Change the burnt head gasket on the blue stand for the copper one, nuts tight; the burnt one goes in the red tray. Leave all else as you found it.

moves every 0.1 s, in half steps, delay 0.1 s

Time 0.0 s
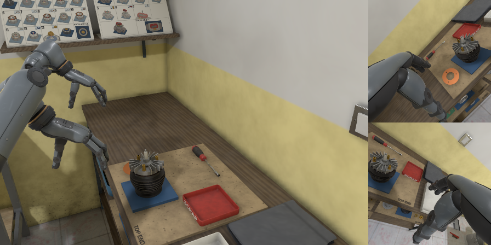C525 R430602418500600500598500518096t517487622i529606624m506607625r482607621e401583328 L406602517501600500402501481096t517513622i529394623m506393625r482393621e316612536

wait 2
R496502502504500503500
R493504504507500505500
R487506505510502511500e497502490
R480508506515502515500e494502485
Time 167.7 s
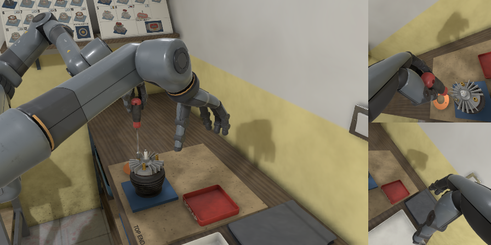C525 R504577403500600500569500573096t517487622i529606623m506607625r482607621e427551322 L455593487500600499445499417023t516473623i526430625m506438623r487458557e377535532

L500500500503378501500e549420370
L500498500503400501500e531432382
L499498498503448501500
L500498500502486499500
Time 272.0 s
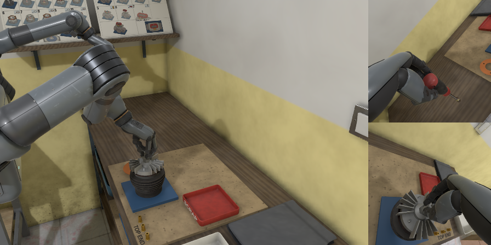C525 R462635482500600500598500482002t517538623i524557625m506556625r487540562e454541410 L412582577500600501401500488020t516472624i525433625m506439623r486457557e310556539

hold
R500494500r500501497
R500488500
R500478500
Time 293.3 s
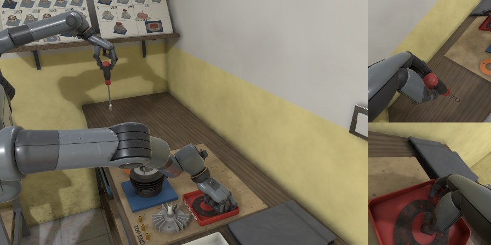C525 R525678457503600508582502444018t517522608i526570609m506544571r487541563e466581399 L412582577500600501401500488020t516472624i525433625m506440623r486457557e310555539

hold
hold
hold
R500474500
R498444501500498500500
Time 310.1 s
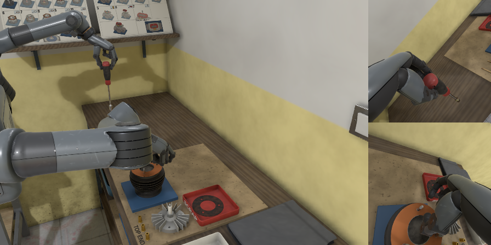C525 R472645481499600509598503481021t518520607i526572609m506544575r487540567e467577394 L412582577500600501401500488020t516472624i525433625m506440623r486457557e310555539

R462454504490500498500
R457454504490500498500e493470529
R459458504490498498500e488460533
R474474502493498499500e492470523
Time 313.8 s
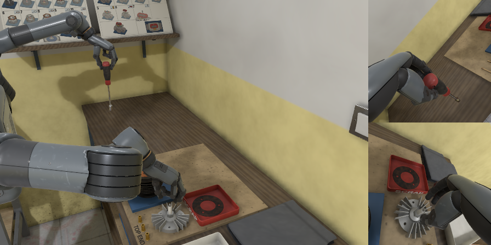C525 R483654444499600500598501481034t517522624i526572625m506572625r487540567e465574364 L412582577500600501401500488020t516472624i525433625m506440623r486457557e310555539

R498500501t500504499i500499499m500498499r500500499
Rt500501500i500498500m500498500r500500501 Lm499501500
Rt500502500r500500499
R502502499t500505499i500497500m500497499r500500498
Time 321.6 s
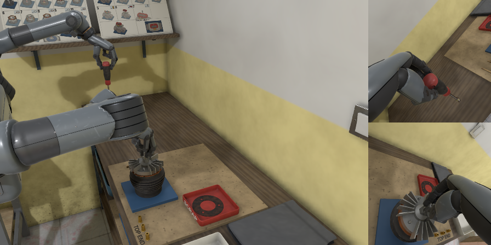C525 R461635483506600498598494480001t517539623i524555624m506558624r487542557e464566405 L412582577500600501401500488020t516472624i525433625m506439623r486457557e310555539

Lm499502499
hold
R499500498t503514495i499493497m500492496r500501499
Rt501506498i500497499m500497499
Rt500499500i500501500m500501500r500499500
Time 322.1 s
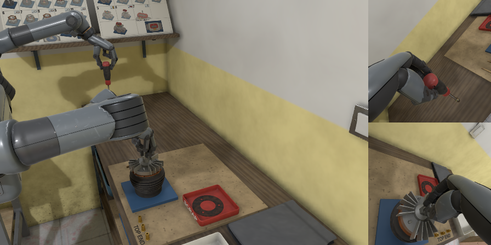C525 R462635483506600499598494480001t517539623i524555624m506558624r486542557e464566405 L412582577500600501401500488020t516472624i525433625m506440623r486457557e310555539

Ri500501500m500501500r500499501
Rt500498500i500502500m500502500
Rt500498500i500502500m500502500
Rt500495500i500505500m500504500
Rt500490500i501512500m500510500r500499504
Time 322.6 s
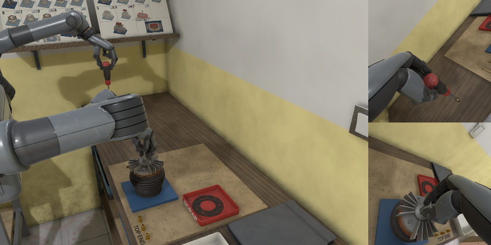C525 R461635483506600499598494480008t517536623i525558625m506562625r487542557e464566405 L412582577500600501401500488020t516472624i525433625m506440623r486457557e310555539

Rt500489500i501512500r500499505
Ri501508500m500505500r500499505
Ri500502500r500499505
Rr500499504
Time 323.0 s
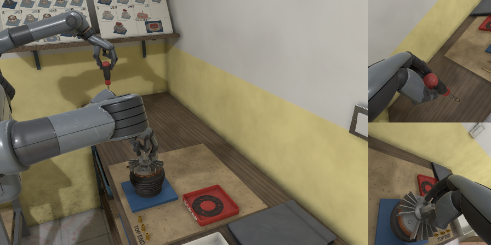C525 R461635483506600498598494480029t517525623i526570625m506570625r487541563e464566405 L412582577500600501401500488020t516472624i525433625m506440623r486457557e310555539

Rr500500503
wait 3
R500498500
R500488500
R500474500
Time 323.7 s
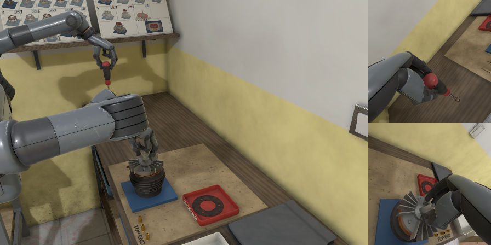C525 R461635483506600498598494480029t517524623i526570625m506570625r487540566e464566405 L412582577500600501401500488020t516472624i525433625m506440623r486457557e310555539

R499454498e495466496
R499436498e490444494
R500448500e491456496
Re496484500
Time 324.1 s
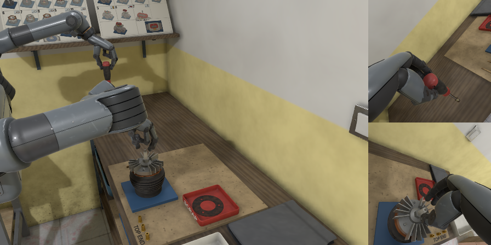C525 R461626483506600499598494480029t517524623i526570625m506570625r487540566e463559404 L412582577500600501401500488020t516472624i525433625m506440623r486457557e310555539

R500498500
hold
hold
Rt500497501i500504501m500498499
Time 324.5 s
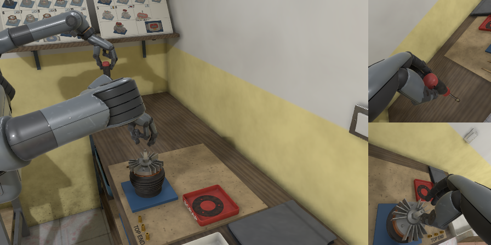C525 R461623483506600499598494480029t517524623i526570625m506570625r487540566e462557404 L412582577500600501401500488020t516472624i525433625m506440623r486457557e310556539

Rt500487502i501514502m500486490
Rt500475501i502526501m500478474
Rt500470498i502526499m500478458
Rt500476497i502521497m500488464
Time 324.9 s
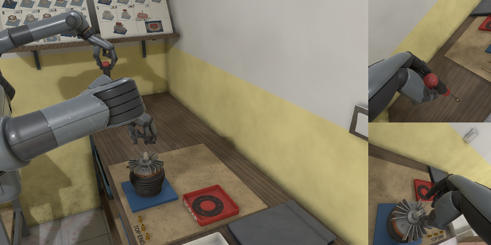C525 R461623483506600499598494480042t517511625i527585627m506555612r487540566e462557404 L412582577500600501401500488020t516472624i525433625m506440623r486457557e310556539

Rm500499481
Rm500500492
hold
hold
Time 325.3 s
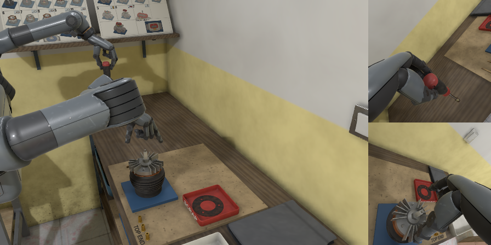C525 R461623483506600499598494480070t516488622i529604624m506545577r487540566e462557404 L412582577500600501401500488020t516472624i525433625m506440623r486457557e310556539

hold
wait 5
R497502452t500510502i499496501
R497504404t500515502i499490501
R498506386t500516501i499489500
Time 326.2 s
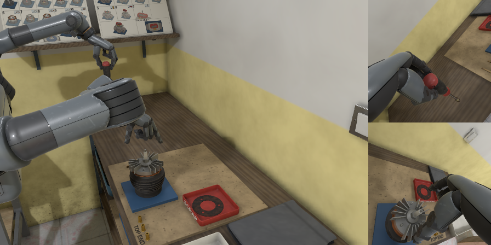C525 R461624480506600498598494480067t517490622i529603625m506544575r487540566e463556401 L412582577500600500401500488020t516472624i525433625m506440623r486457557e310556539

R499508390500496500500t500511500i499491499
R498520411498480501500t500510499i499492499e502496404
R496530441497464504500t500513500i499489500e498512411
R493526474497464504500t500514500i499488500e509576427
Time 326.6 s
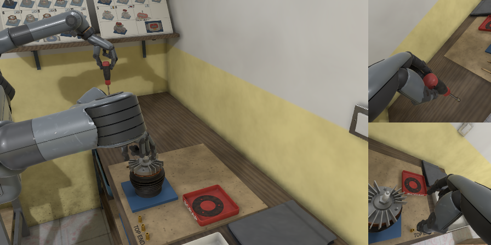C525 R461626457506600499599494487043t517507624i527589625m506544575r487540566e465556379 L412582576500600501401500489020t516472624i525433625m506440623r486457557e310555539

R497518490499476503500t500511500i499488500e512632446
R503512494500482500500t500507500i499488500e503646458 Le500498500
R505512493500484500500t500506500i499488500e489634467
R503512492500484500500t500507500i499489500e480616470
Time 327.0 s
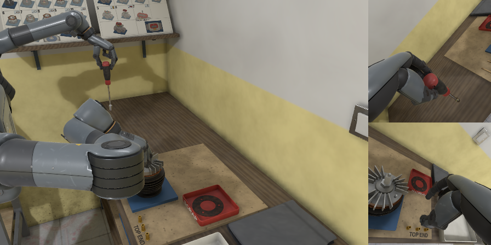C525 R460630453504600499600496508021t517521624i526574625m506544575r487540566e466578366 L412582577500600500401500488020t516472624i525433625m506440623r486457557e310555539

R500512496501484502500t500507500i499495500e475596475
R500512496501484502500t500503500i499496500e472580476
R500512496500482500500i500499500e471568479
R500516496500476500500t501504499i500493498m500500499e464574474
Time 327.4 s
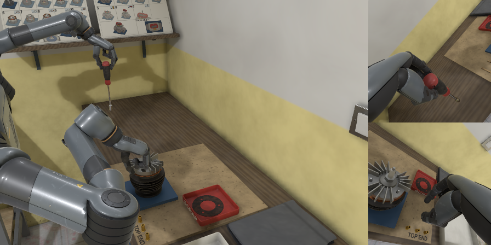C525 R460633452502600499598498520009t517528624i525564625m506544575r487540566e461599360 L412582577500600501401500488020t516472624i525433625m506440623r486457557e310555539

R501530493501460502500t500502500i500499500m500499500e436596457
R501540488502446504500i500501500m500500501e418596439
R501548484501434502500m500500501e415566429
R500554482500426500500e436518421
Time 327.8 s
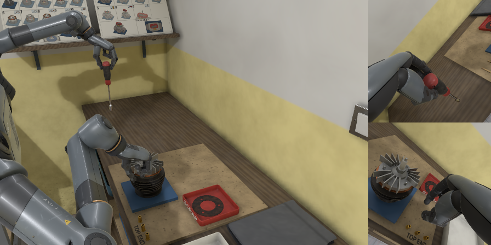C525 R460639450500600500588500547005t517530623i525561625m506544575r487540566e449618351 L412582577500600500401500488020t516472624i525433625m506440623r486457557e310555539

R500556482500422500500e462474423
R501558484500420500500e482452435
R499558485500420500500
R500556487501422502500
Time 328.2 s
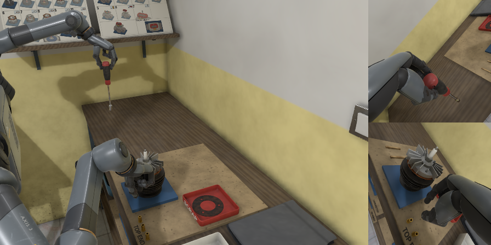C525 R460651446500600499548501588007t517530624i525563625m506544575r487540566e439616336 L412582577500600501401500489020t516472624i525433625m506440623r486457557e310555539

R499556489501424502500
R501554493503428501500
R501536497503450501500
R500514500500478500500
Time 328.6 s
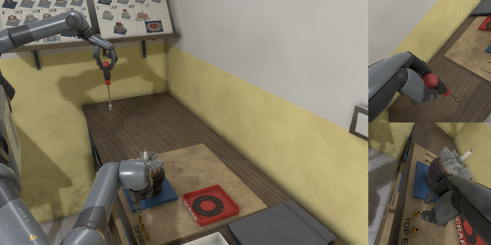C525 R460663444500600500493500600007t517530624i525563625m506544575r487540566e442607334 L412582577500600501401500488020t516472624i525433625m506440623r486457557e310555539

hold
hold
R501516497500506500500
R503532496500508500500
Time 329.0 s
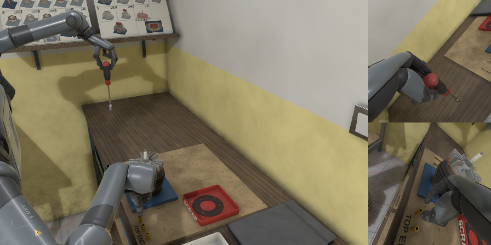C525 R460665444500600500484500599007t517530624i525563625m506544575r487540566e444607335 L412582577500600501401500488020t516472624i525433625m506440623r486457557e310555539

R501536497500506500500
R500530500t500504500i500498500
R500516500t500506500i500496500
R500504500
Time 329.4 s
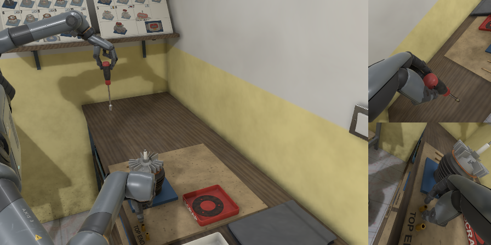C525 R460672444500600500488500599006t517531624i525562625m506544575r487540566e442610335 L412582577500600501401500488020t516472624i525433625m506440623r486457557e310555539

Rt500505500i499496500
Rt500505500i500496500
Rt500501500i500499500
Rt501504498i500496498m500500498r500500499
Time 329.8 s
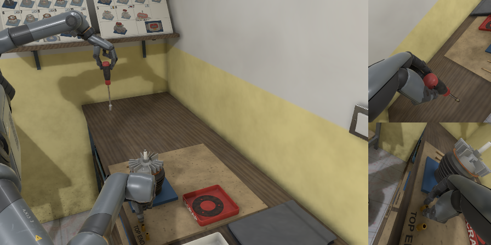C525 R460673444500600500488500599000t516536624i525559625m506544575r487540566e442610335 L412582577500600501401500488020t516472624i525433625m506440623r486457557e310555539

Rt501507497i499493497m500500497r500500497
Rm500500497
Rt501507498m500500497r500500497
Rt502507498i499493498m500500497r500500497
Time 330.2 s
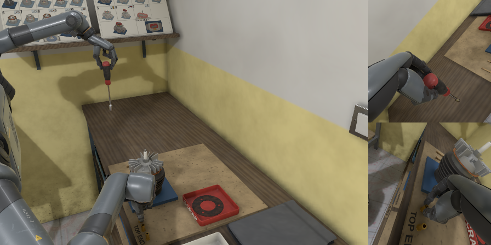C525 R460673444500600500488500599000t516537623i524558624m506544573r487540564e442610335 L412582577500600501401500488020t516472624i525433625m506440623r486457557e310555539

Rm500500497r500500497
Rm500500497r500500497
R500496500500498500500
R500472500500488500500m500500497r500501498
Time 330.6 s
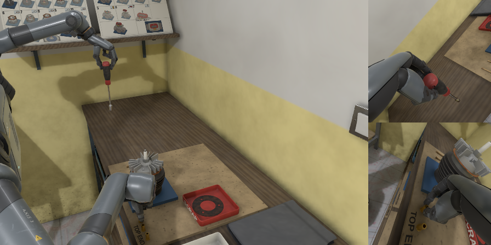C525 R460673444500600500488500599000t516537623i524558625m506544569r487540560e442610335 L412582577500600501401500488020t516472624i525433625m506440623r486457557e310555539

R500442500500474500500
R498416505500450500500
R496398514498428501500m500501498r500501499
R496388522498418501500
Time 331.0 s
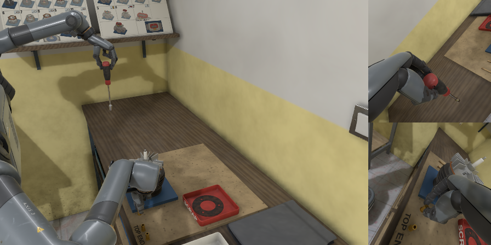C525 R460662444501600500468500595000t516537623i524558625m506544566r487541558e447604337 L412582577500600501401500488020t516472624i525433625m506440623r486457557e310555539

R494386528501416502500
R493388529501416502500
R493392531498416501500
R491408543498418501500
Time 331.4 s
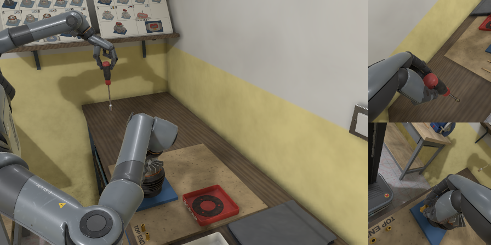C525 R459638450500600501419500559000t516537623i524558625m506545564r487542558e459599353 L412582577500600501401500488020t516472624i525433625m506440623r486457557e310555539

R489428560500418500500
R483460584500416500500e526444652
R479486602498416501500e510420657
R477496611499420498500e487408665
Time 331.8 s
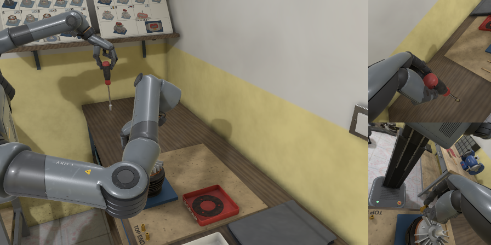C525 R457623462499600500400499500000t516537623i524558625m506545564r487542558e467591382 L412582576500600501401500488020t516472624i525433625m506440623r486457557e310555539

R476504610502420499500e462414665
R482524586502418499500e443430645
R488548558502424499500e440454613
R494560528504448498500e459474569
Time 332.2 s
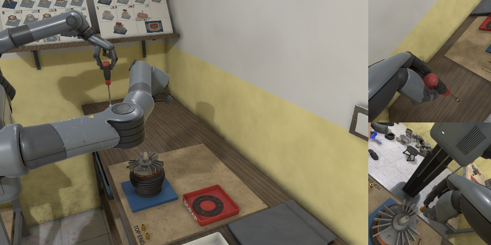C525 R452625485499600499418499443000t516537623i524558625m506545564r487542558e460573416 L412582577500600501401500488020t516472624i525433625m506440623r486457557e310556539

R499560507504472498500e479488529
R503540496e494500510
R503514496t503507498e500500504
Re502498499
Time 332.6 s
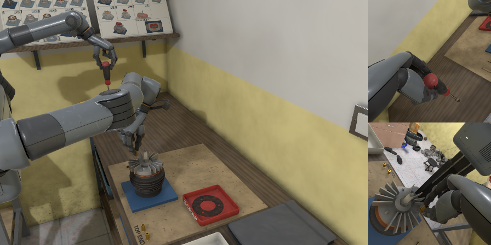C525 R452636488500600499436499423000t516537623i524558625m506545564r487542558e453570426 L412582577500600501401500488020t516472624i525433625m506440623r486457557e310555539

hold
hold
R502502499500500496500
R505506497497500490500
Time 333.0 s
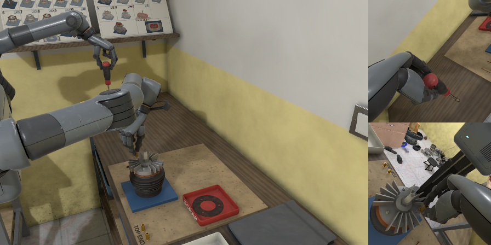C525 R452636488500600500436500423000t517537623i524558625m506545564r487542558e454570425 L412582577500600501401500488020t516472624i525433625m506440623r486457557e310555539

R505508497496500488500
R504510500497500490500
R503510501
R500512500
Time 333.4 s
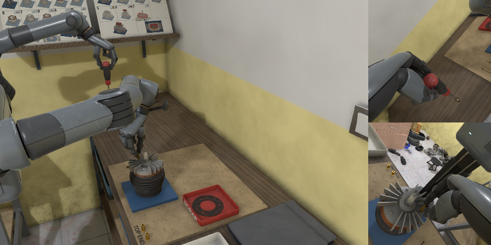C525 R453638488507600498436503423000t517537623i524558625m506545564r487542558e453570426 L412582577500600501401500488020t516472624i525433625m506440623r486457557e310555539

R500500500
hold
hold
hold
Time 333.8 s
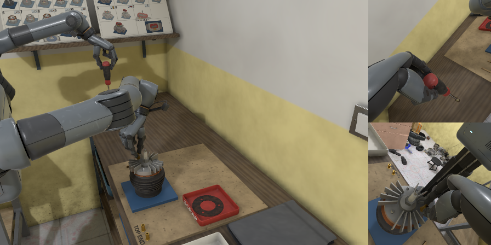C525 R454638488508600498436503423000t517537623i524558625m506545564r487542558e453570427 L412582577500600501401500488020t516472624i525433625m506440623r486457557e310555539

hold
hold
R499498498
R495490496
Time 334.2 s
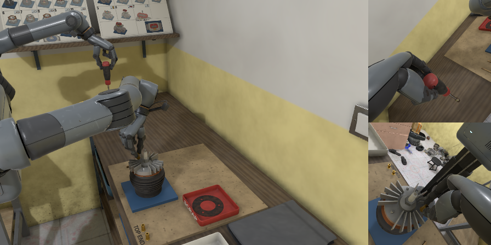C525 R453638488508600498436503423000t517537623i524558625m506545564r487542558e453570427 L412582577500600501401500488020t516472624i525433625m506440623r486457557e310555539

R491484496
R494488497
hold
hold
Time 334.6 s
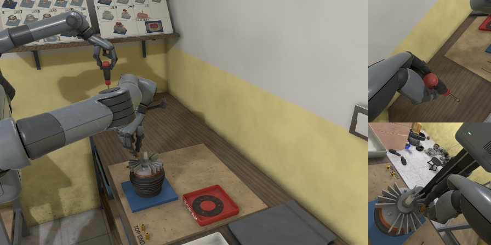C525 R452636488508600498436503423000t517537623i524558625m506545564r487542558e453569426 L412582577500600501401500488020t516472624i525433625m506440623r486457557e310555539

R500500500
R500500500
R503502501499500503500
R506506503497500506500
R506508503495500507500
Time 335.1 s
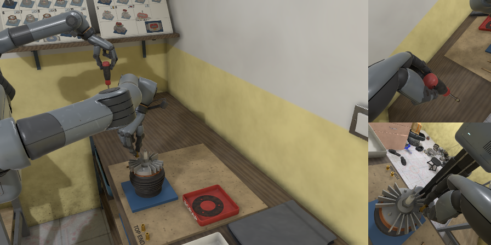C525 R453636488507600497436502423000t517537623i524558625m506545564r487542558e453570426 L412582577500600501401500488020t516472624i525433625m506440623r486457557e310555539

R505510502
R503512501
R500512500t502506499i499492497
R499498498
